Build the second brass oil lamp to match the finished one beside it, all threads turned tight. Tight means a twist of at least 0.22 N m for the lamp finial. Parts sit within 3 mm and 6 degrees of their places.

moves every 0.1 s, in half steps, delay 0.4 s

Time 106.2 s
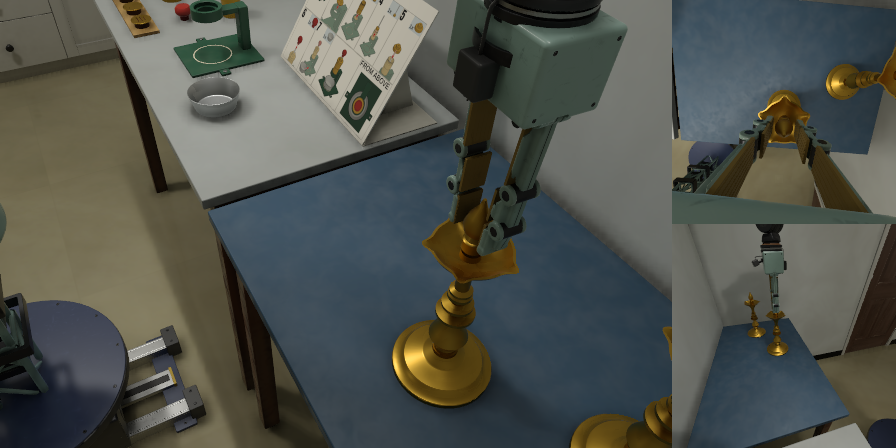C544 R545607363500600500548500412043e447462389

R500500500500414500500
R500500500500414500500
R500500500500414500500
R500500500500414500500
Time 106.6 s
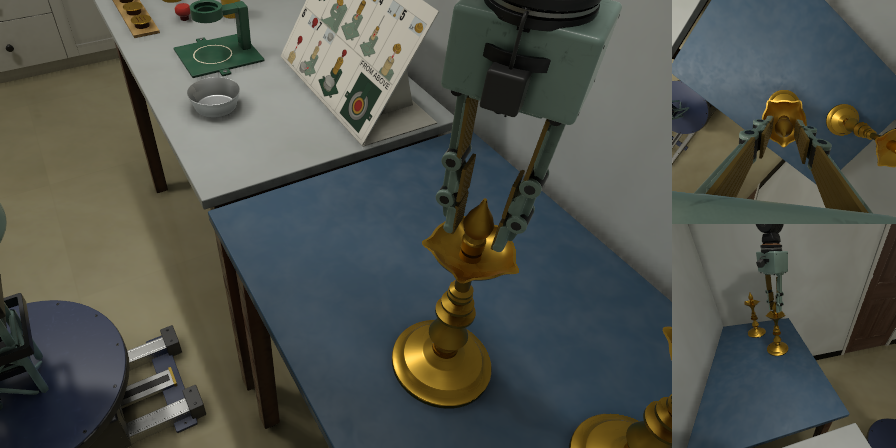C544 R545607363500600500590500457043e447462389

R500500500500414500500
R500500500500414500500
R500500500500414500500
R500500500500414500500
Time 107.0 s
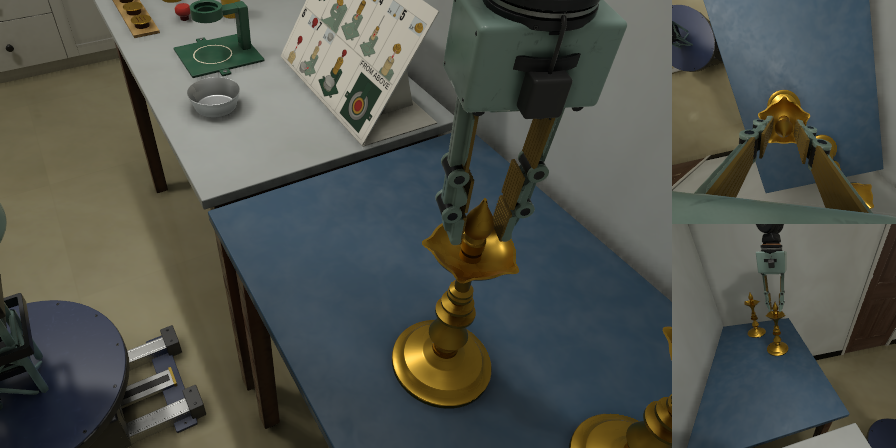C544 R545607363500600500598500518043e447462389

R500500500500416500500
R500500500500414500500
R500500500500414500500
R500500500500414500500
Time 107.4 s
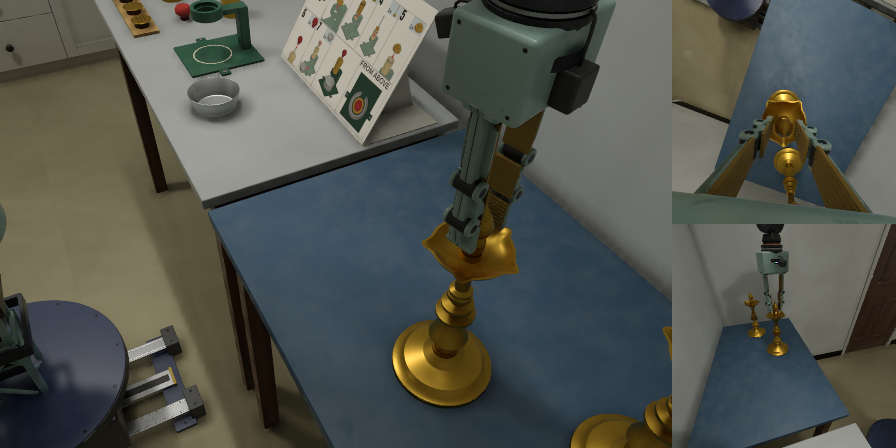C544 R545607363500600500569500573043e447462389

R500500500500414500500
R500500500500414500500
R500500500500414500500
R500500500500414500500
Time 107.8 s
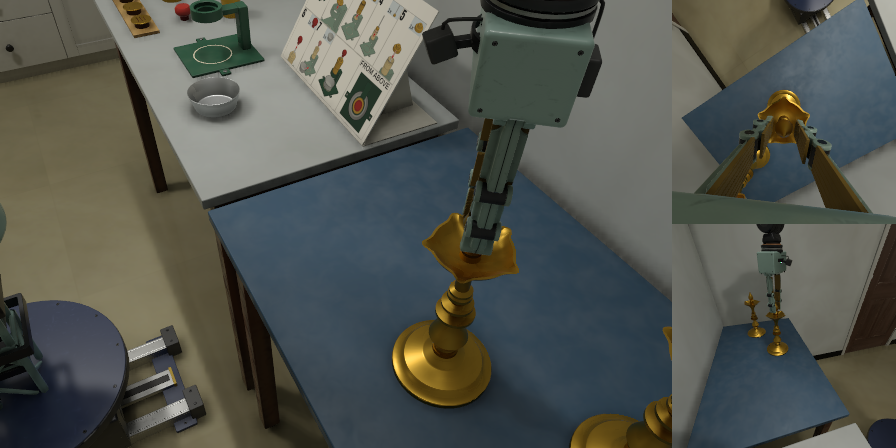C544 R545607363500600500514500599043e447462389

R500500500500414500500
R500500500500416500500
R499500498500414500500
R499500498500414500500
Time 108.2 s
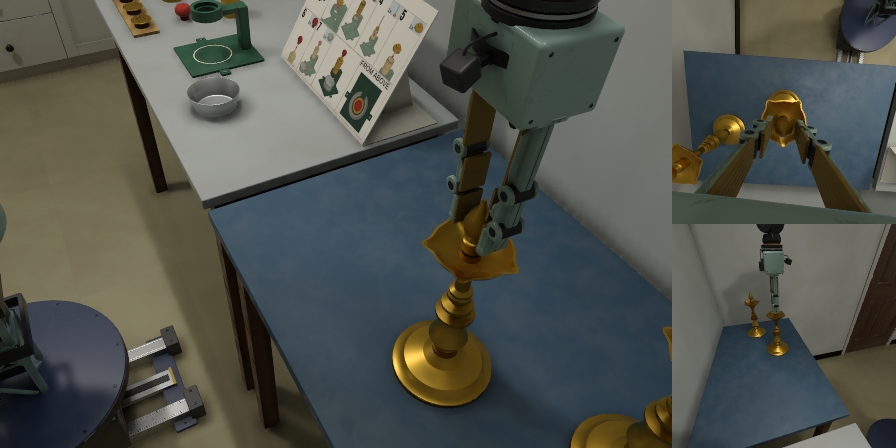C544 R545607363500600500453500588043e447462389

R500500500500416500500
R500500500500416500500
R500500500500414500500
R500500500499414498500
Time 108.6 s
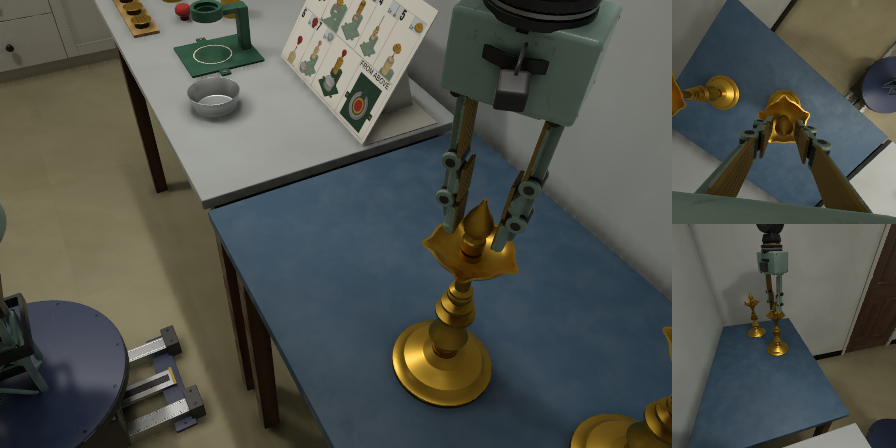C544 R545607363500600501410500544043e447462389

R500500500499414498500
R500500500500414500500
R500500500500414500500
R500500500500414500500
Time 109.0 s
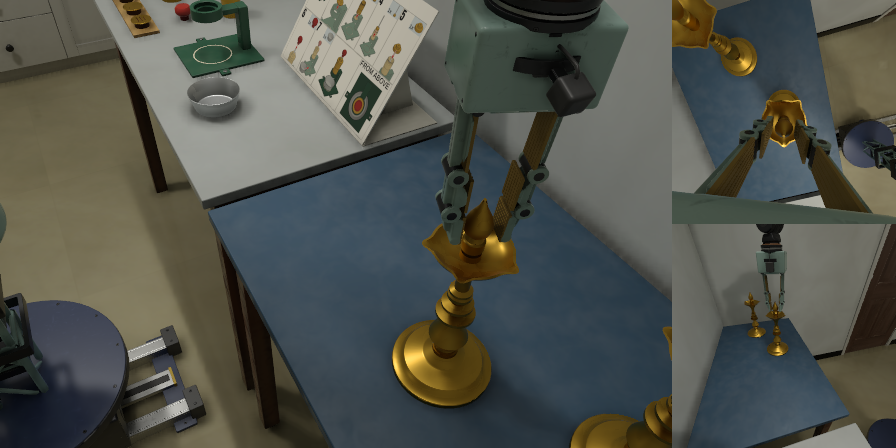C544 R545607363500600500401500484043e447462389

R498498501500434500500
R500500500500466500500
hold
hold
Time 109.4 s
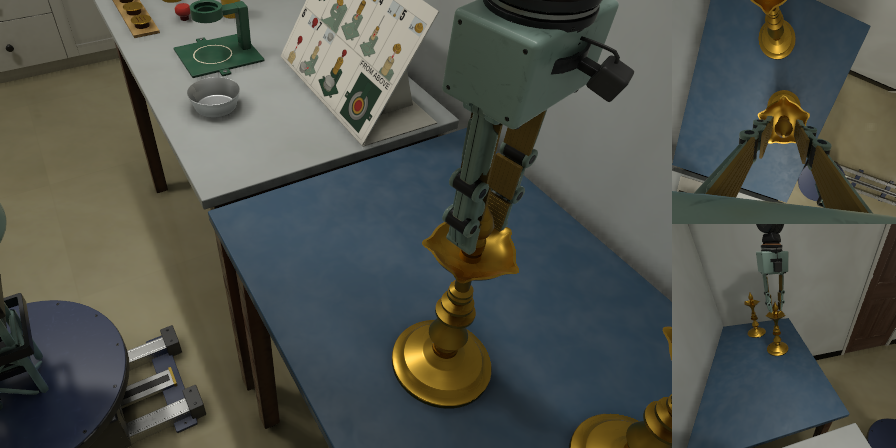C544 R545607363500600500430500429043e447462389

R502500499500502500460
R500500500500502500460
R500500500500500500460
R500500500500500500462
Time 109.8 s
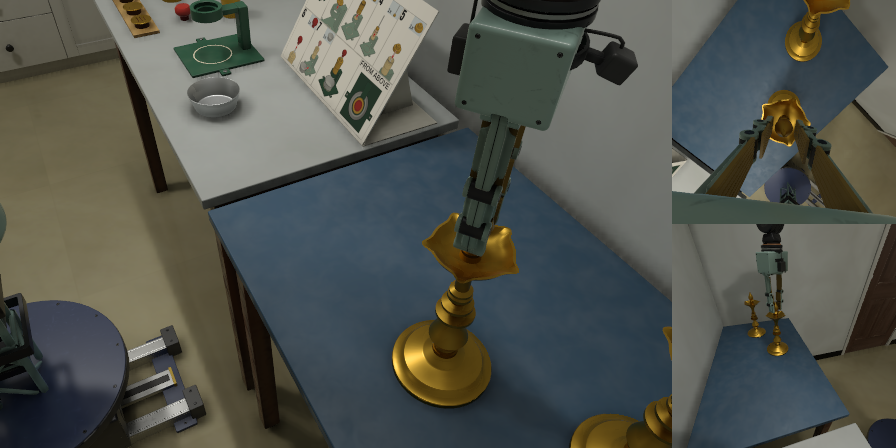C544 R545607363500600500455500411043e447462389

hold
hold
hold
hold
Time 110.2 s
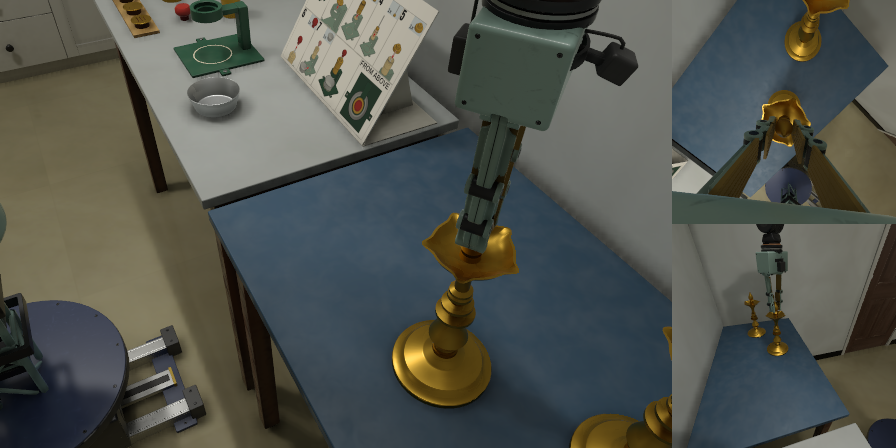C544 R545607363500600500455500411032e447462389

R500500500500536500500
R500500500500570500500
R500500500500584500500
R500500500500586500500
R500500500500586500500
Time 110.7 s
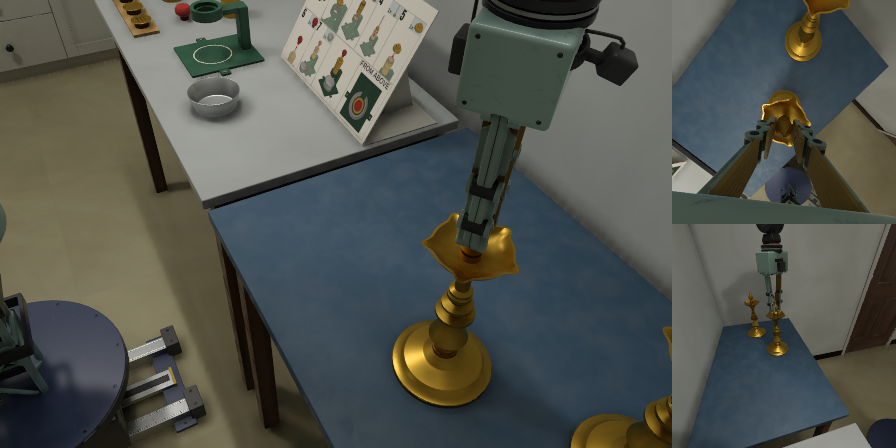C544 R545607363500600500453500412031e447462389

R500500500500586500500
R500500500500586500500
R500500500500586500500
R500500500500586500500
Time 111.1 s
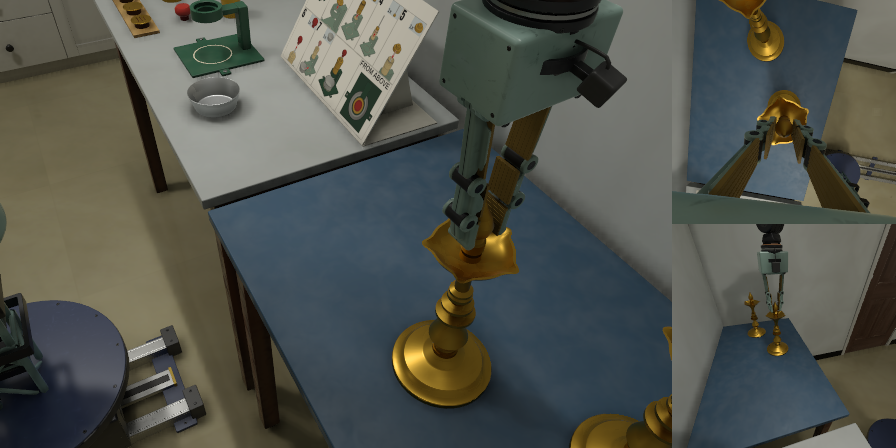C544 R545607363500600500411500455031e447462389

R500500500500586500500
R500500500500586500500
R500500500500586500500
R500500500500586500500
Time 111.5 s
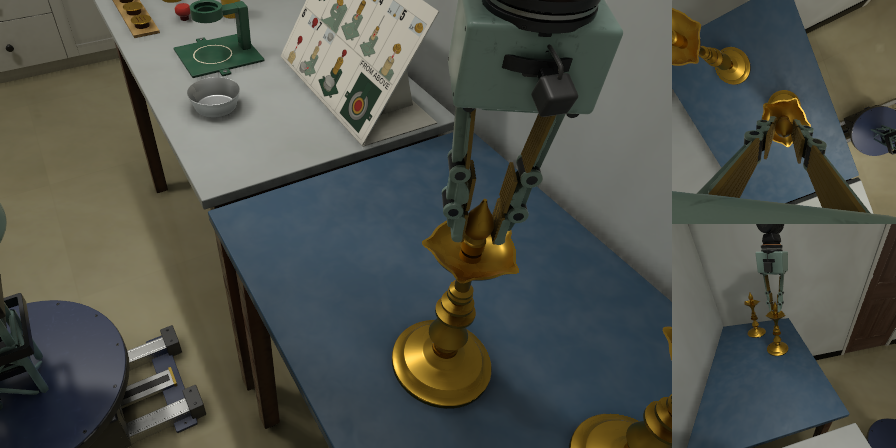C544 R545608363500600500401500516031e447462389

R500500500500586500500
R500500500500586500500
R500500500500586500500
R500500500500584500500
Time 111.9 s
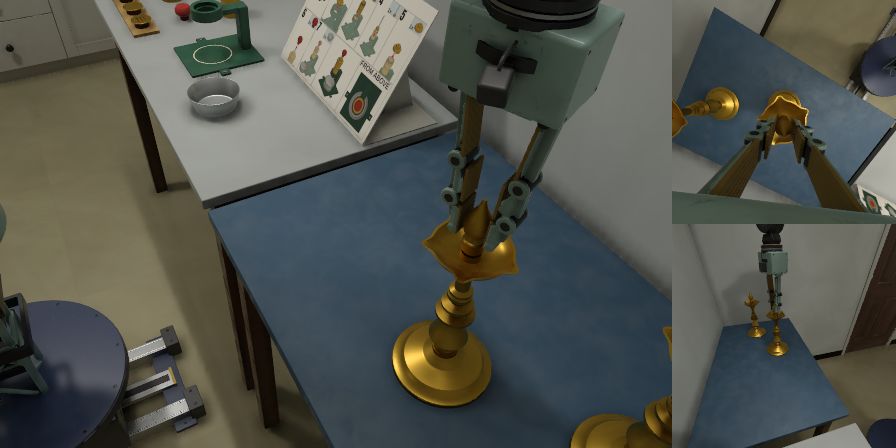C544 R545608363500600500429500571031e447462389

R500500500500584500500
R500500500500586500500
R500500500500588500500
R500500500500586500500
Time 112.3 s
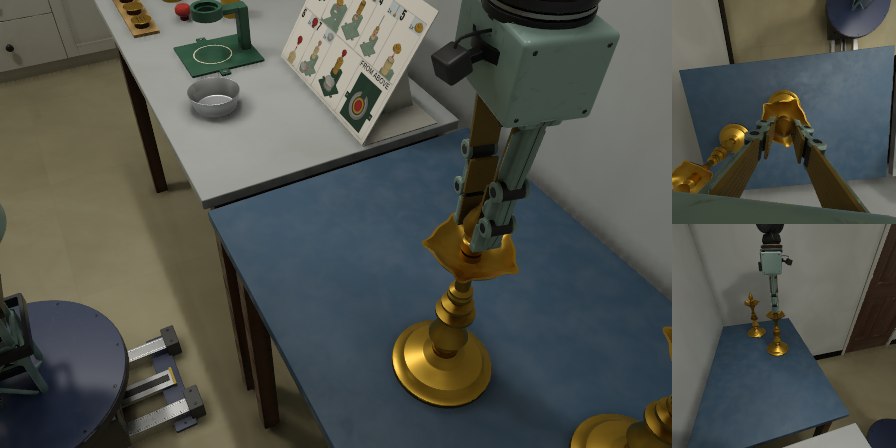C544 R545608363500600500484500599031e447462389

R500500500500586500500
R500500500500586500500
R500500500500586500500
R500500500500586500500
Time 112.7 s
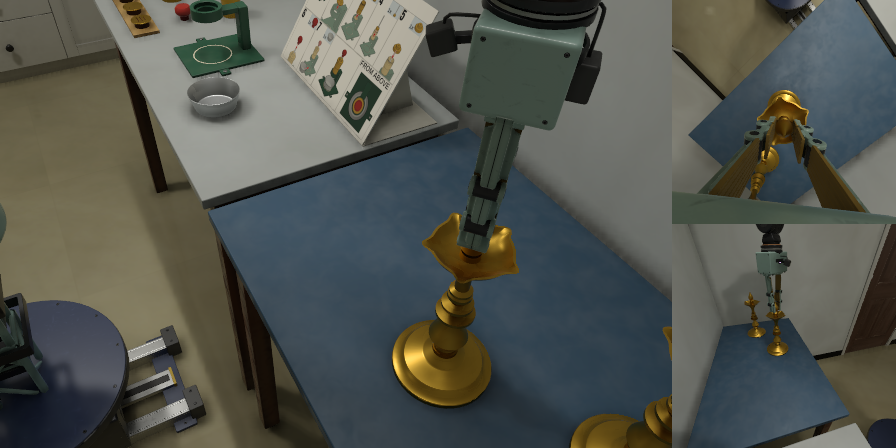C544 R545608363500600500545500589031e447462389

R500500500500586500500
R500500500500586500500
R500500500500586500500
R500500500500584500500
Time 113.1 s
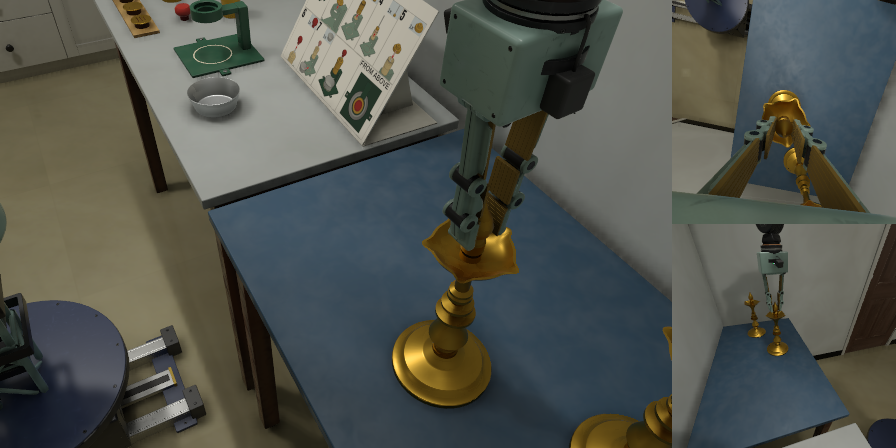C544 R545608363500600500589500546031e447462389

R500500500500586500500
R500500500500586500500
R500500500500586500500
R500500500500586500500
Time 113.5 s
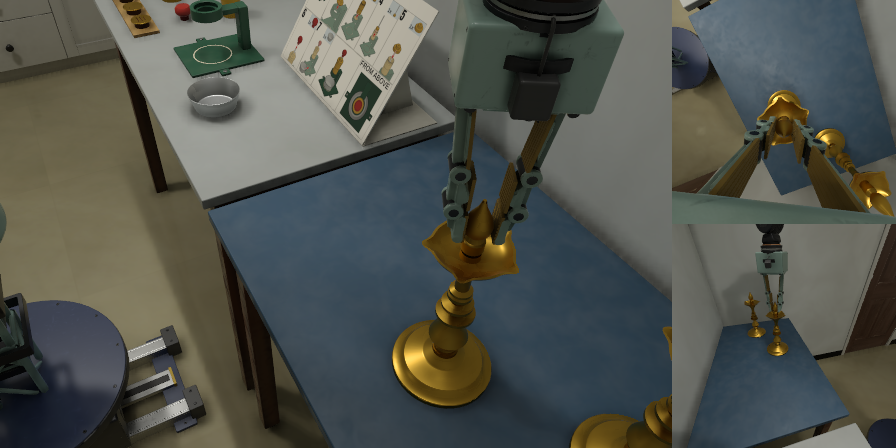C544 R545608363500600500599500485031e447462389

R500500500500586500500
R500500500500584500500
R500500500500584500500
R500500500500586500500
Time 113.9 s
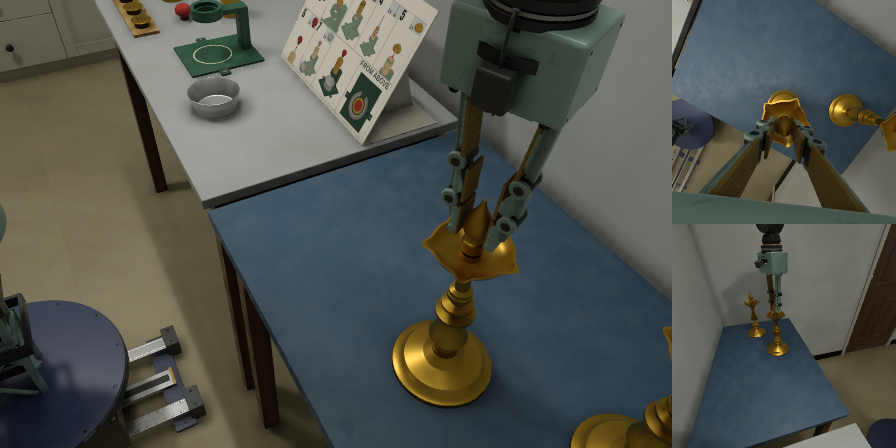C544 R545608363500600500572500430031e447462389

R500500500500568500511
R500500500500534500500
hold
R500500500500500500500
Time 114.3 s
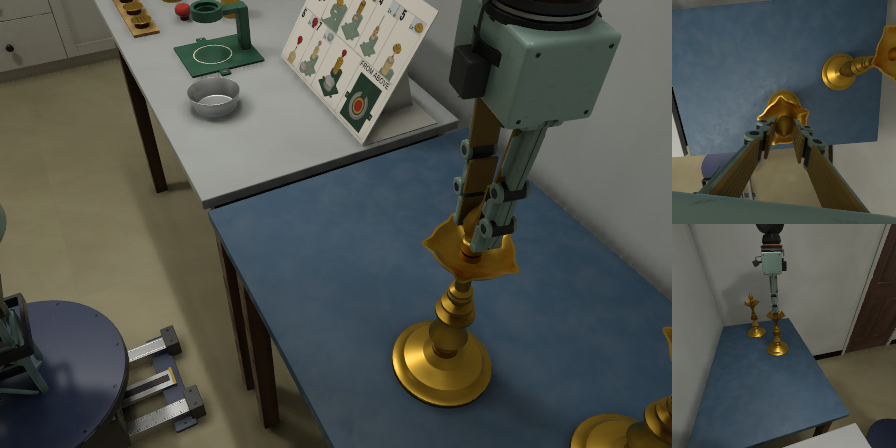C544 R545608363500600500518500402031e447462389

hold
hold
hold
hold
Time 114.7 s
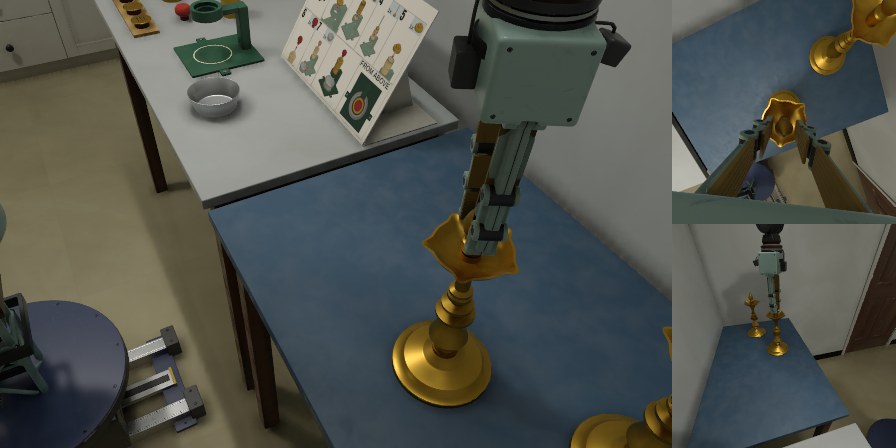C544 R545608363500600500495500400043e447462389

R500500500500466500500
R500500500500430500500
R500500500500414500500
R500500500500414500500
R500500500500414500500
R500500500500414500500
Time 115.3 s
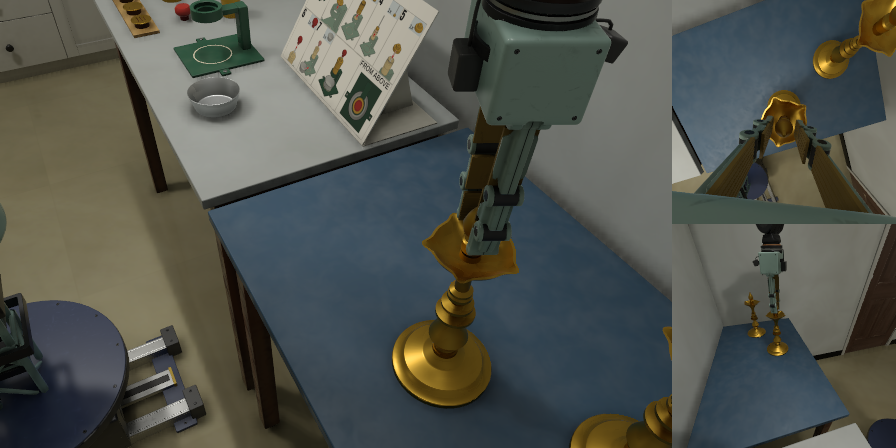C544 R545608363500600500510500401043e447462389

R500500500500414500500
R500500500500414500500
R500500500500414500500
R500500500500414500500
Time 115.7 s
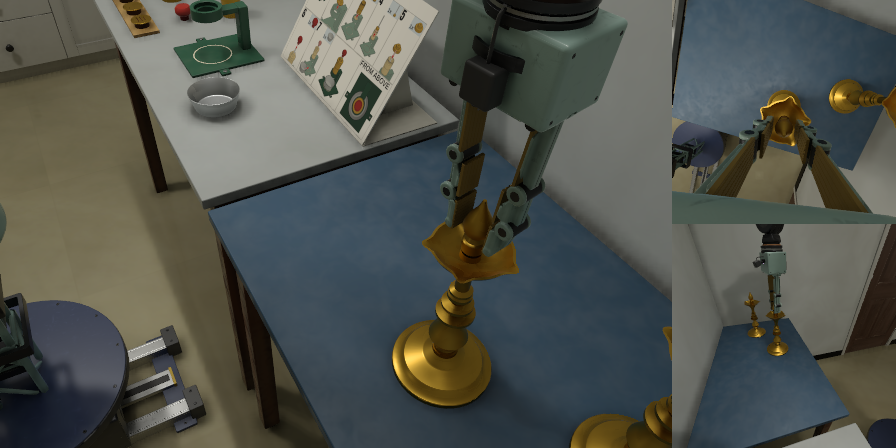C544 R545608363500600500567500426043e447462389

R500500500500414500500
R500500500500414500500
R500500500500416500500
R500500500500414500500
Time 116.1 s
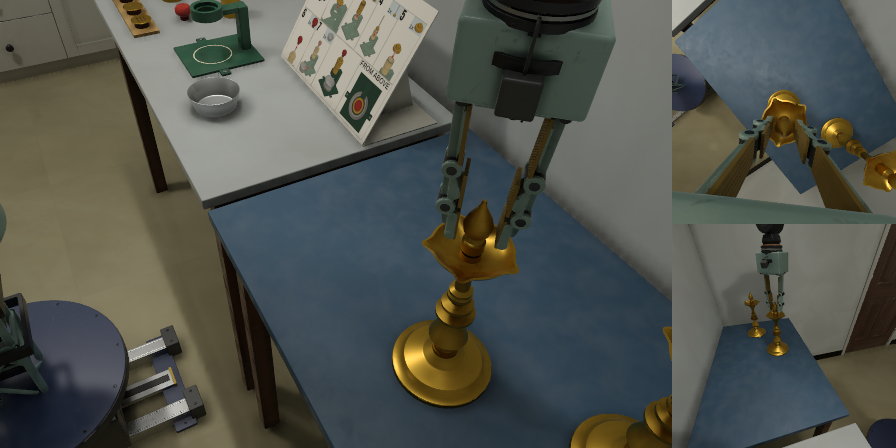C544 R545608363500600500598500479043e447462389

R500500500500414500500
R500500500500414500500
R500500500500414500500
R500500500500414500500
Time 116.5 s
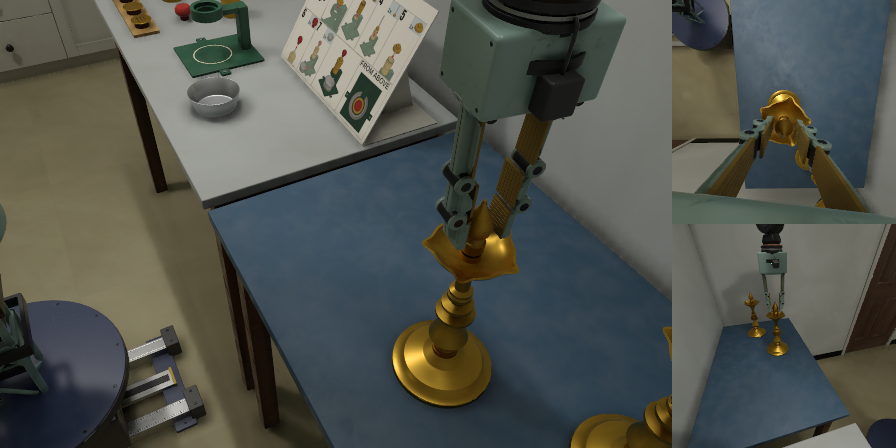C544 R545608363500600500592500540043e447462389

R500500500500416500500
R500500500500416500500
R500500500500414500500
R500500500500414500500
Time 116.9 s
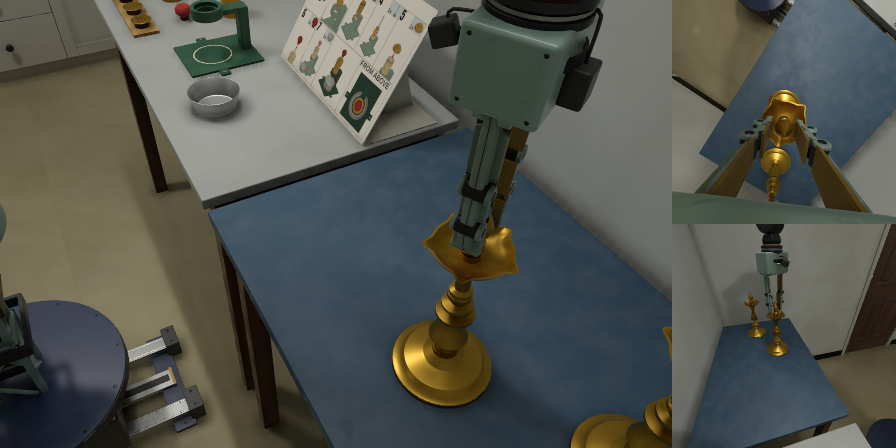C544 R545608363500600500550500586043e447462389

R500500500500414500500
R500500500500416500500
R500500500500414500500
R500500500500414500500
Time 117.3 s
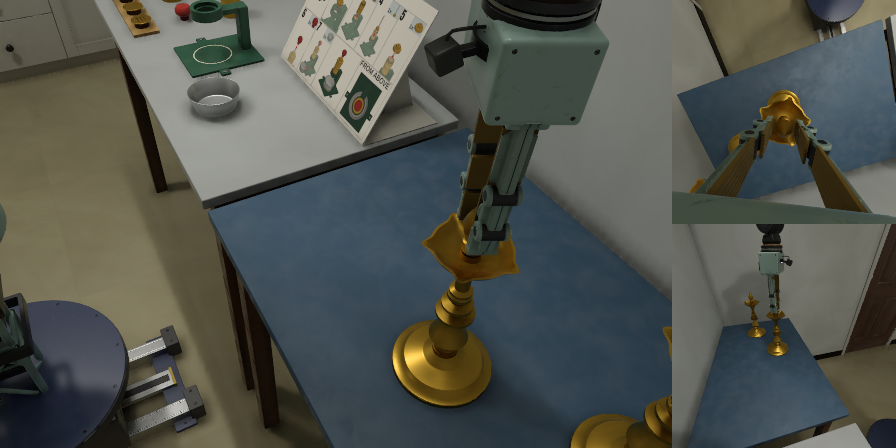C544 R545608363500600500490500600043e447462389

R500500500500414500500
R500500500500414500500
R500500500500416500500
R500500500500416500500
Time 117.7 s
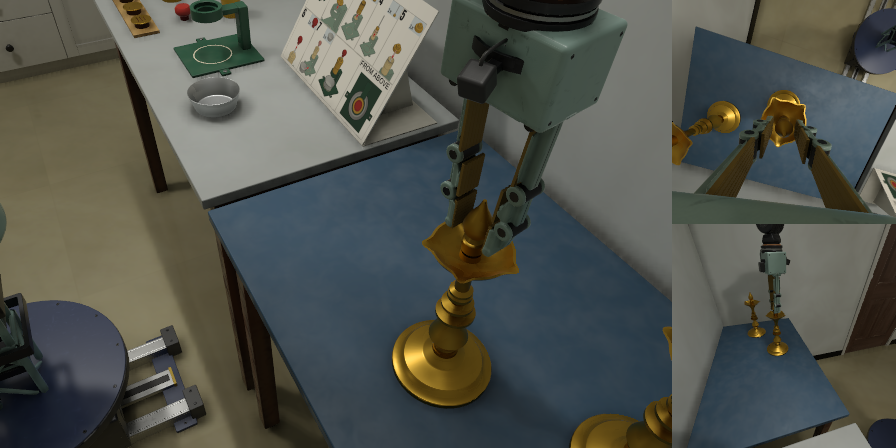C544 R545608363500600500434500575043e447462389

R500500500500414500500
R500500500500414500500
R500500500500414500500
R500500500500414500500
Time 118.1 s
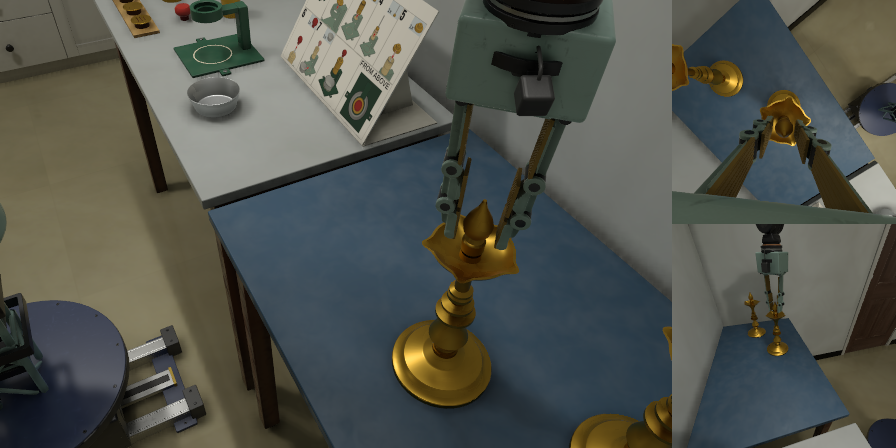C544 R545608363500600500403500523043e447462389

R500500500500414500500
R500500500500414500500
R500500500500414500500
R500500500500434500500
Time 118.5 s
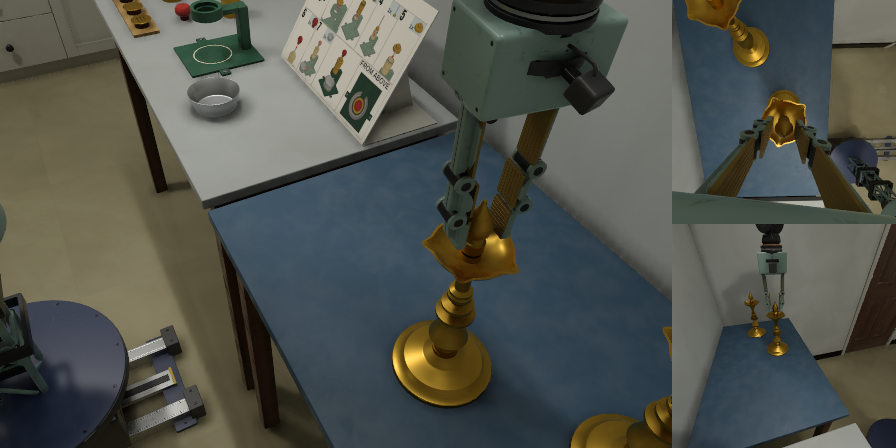C544 R545608363500600500408500461043e447462389

R500500500500466500500
hold
hold
R500500500500502500460
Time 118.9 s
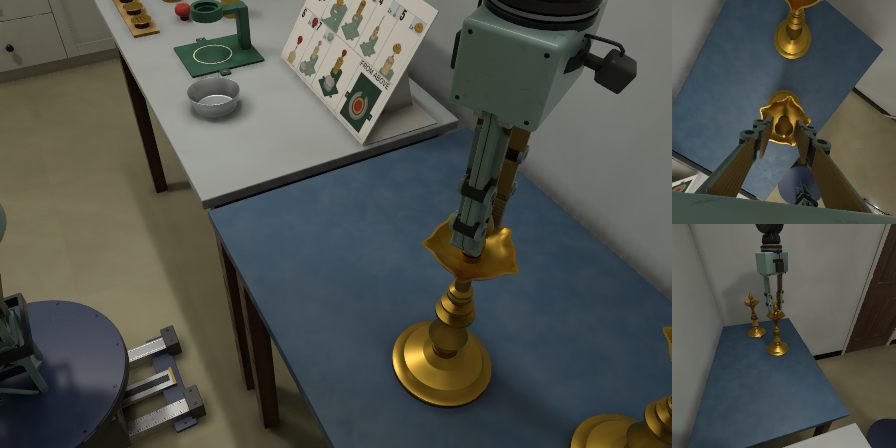C544 R545608363500600500447500415043e447462389

R500500500500500500460
R500500500500500500460
R500500500500500500460
hold
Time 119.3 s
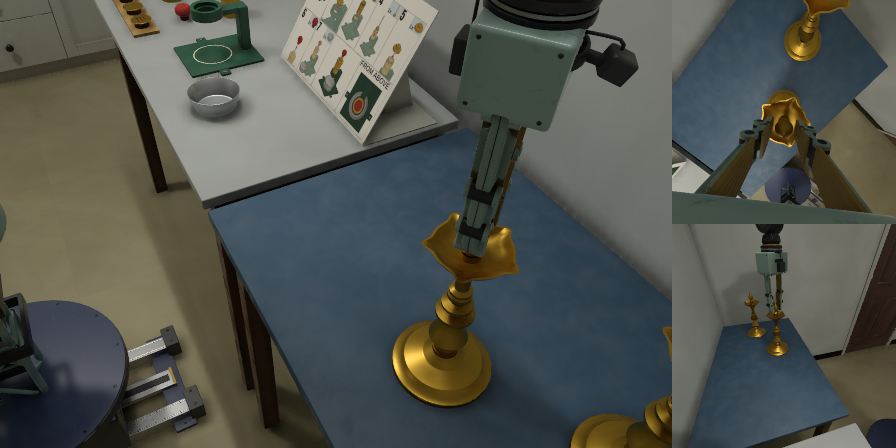C544 R545608363500600500454500411043e447462389

hold
hold
hold
R500500500500536500500
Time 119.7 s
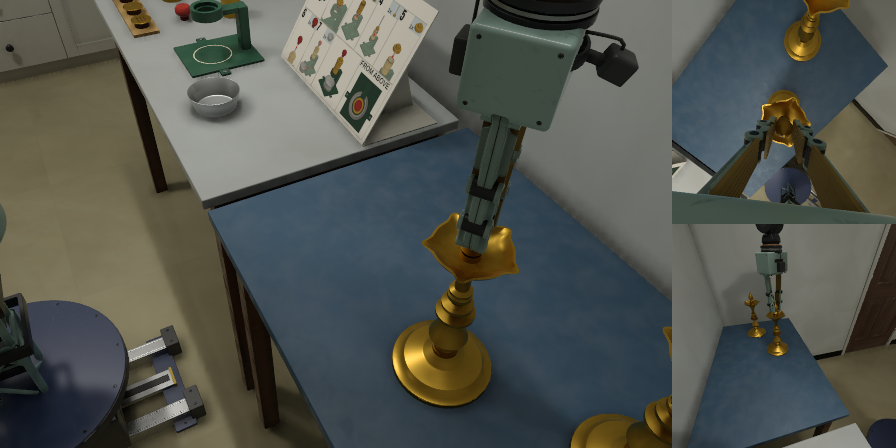C544 R545608363500600500454500411031e447462389

R500500500500570500500
R500500500502586499500
R500500500500586500500
R500500500500586500500
R500500500502586499500
R500500500500586500500
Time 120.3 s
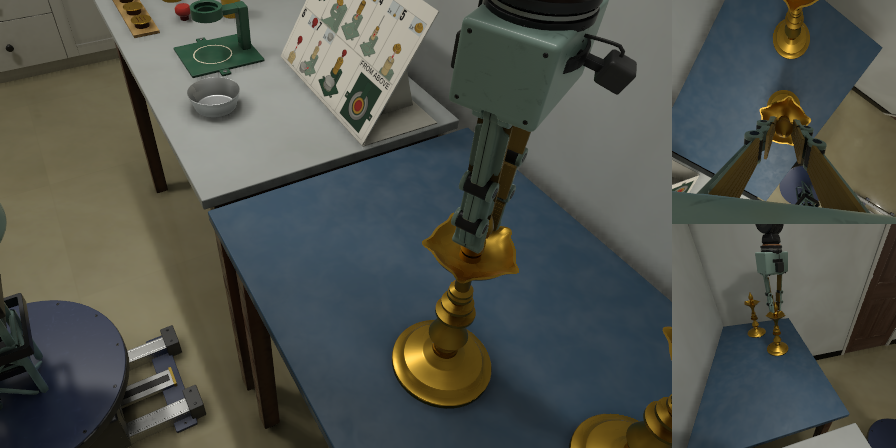C544 R545608363500600500434500425031e447462389

R500500500500586500500
R500500500499586498500
R500500500500586500500
R500500500500586500500
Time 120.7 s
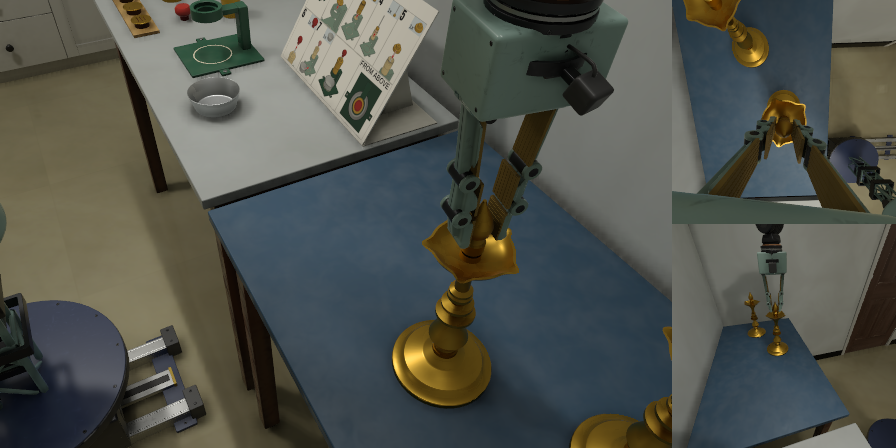C544 R545608363500600500403500477031e447462389

R500500500499584498500
R500500500500586500500
R500500500500586500500
R500500500499586498500
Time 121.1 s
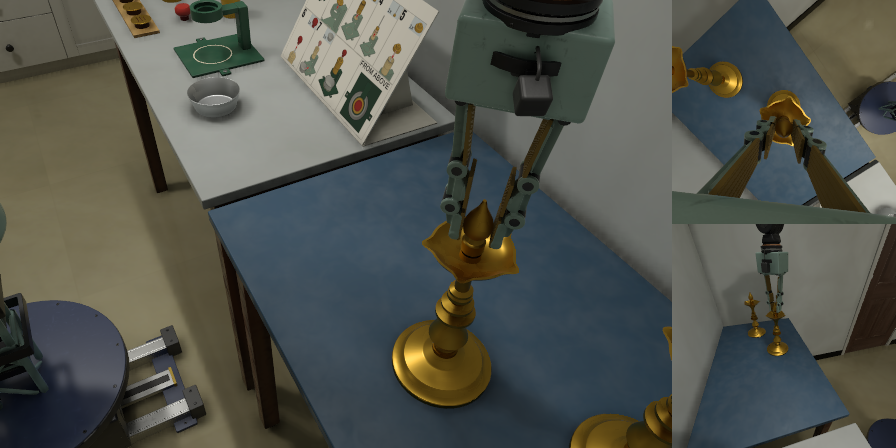C544 R545608363500600500408500539031e447462389

R500500500500586500500
R500500500500586500500
R500500500500584500500
R500500500500586500500
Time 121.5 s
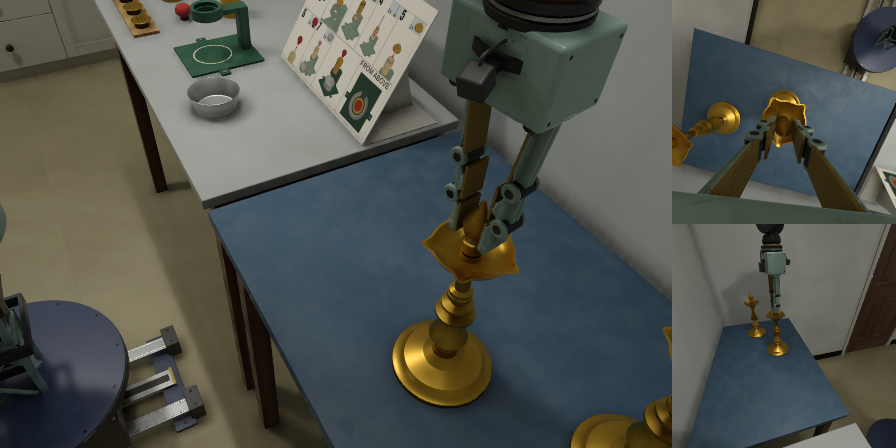C544 R545608363500600500448500585031e447462389

R500500500500586500500
R502500499500586500500
R502500499500586500500
R500500500500586500500
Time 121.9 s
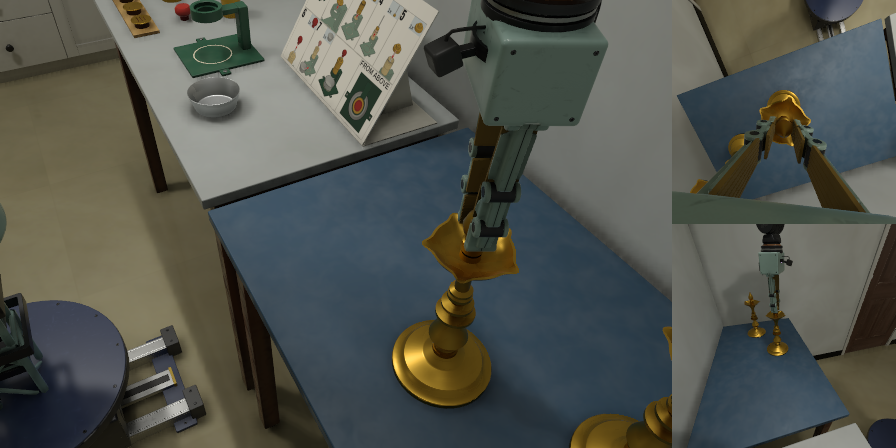C544 R545608363500600500507500600031e447462389

R500500500500586500500
R500500500500586500500
R502500499500586500500
R502500499500586500500
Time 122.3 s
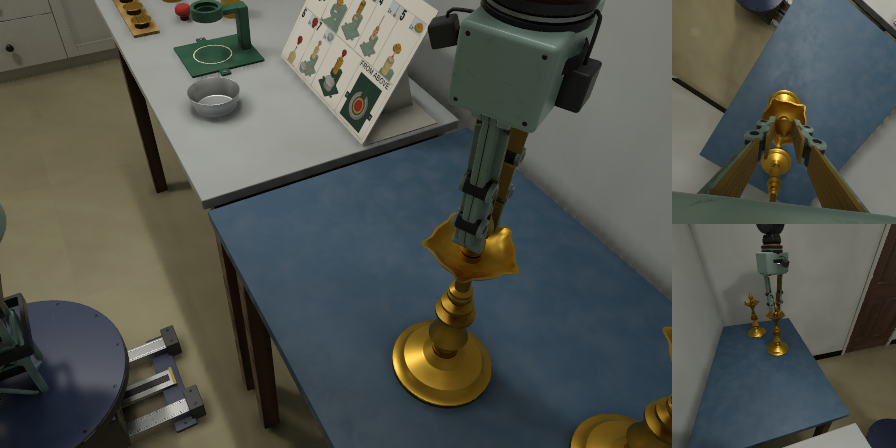C544 R545608363500600500564500577031e447462389

R500500500500586500500
R500500500500584500500
R499500498500584500500
R499500498500586500500
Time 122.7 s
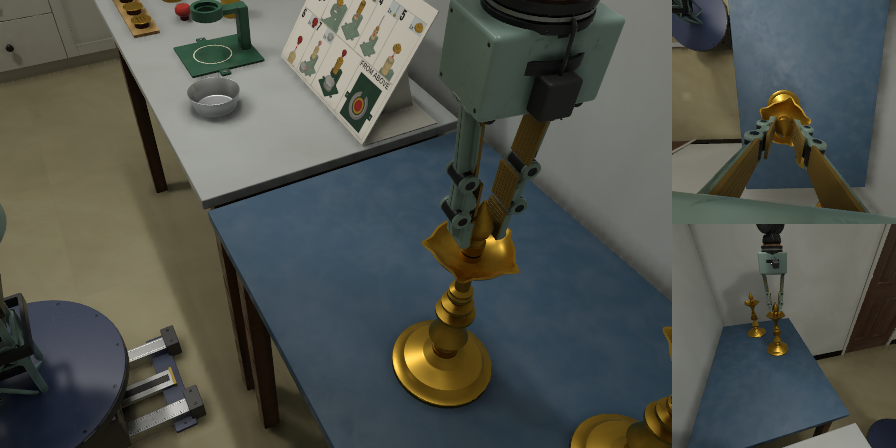C544 R545608363500600500597500524031e447462389

R499500498500586500500
R500500500500586500500
R500500500500586500500
R500500500500586500500
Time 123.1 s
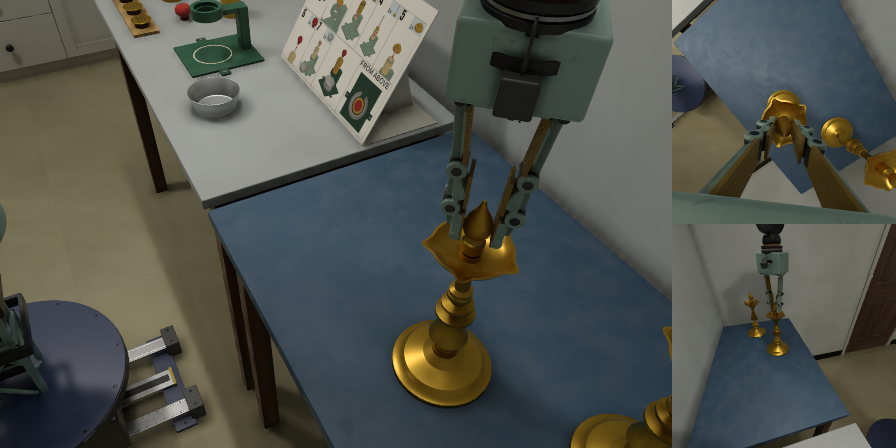C544 R545608363500600500593500463031e447462389

R499500498500586500500
R499500498500586500500
R499500498500568500511
R500500500500534500500
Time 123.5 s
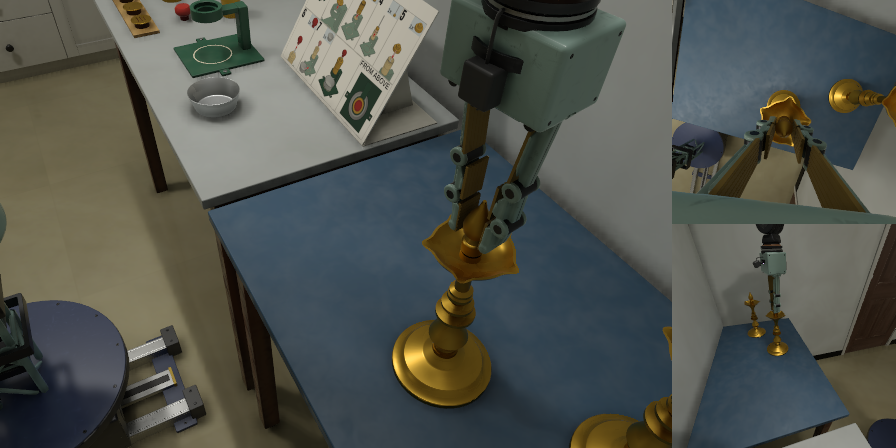C544 R545608363500600500554500416031e447462389

R500500500
hold
hold
hold
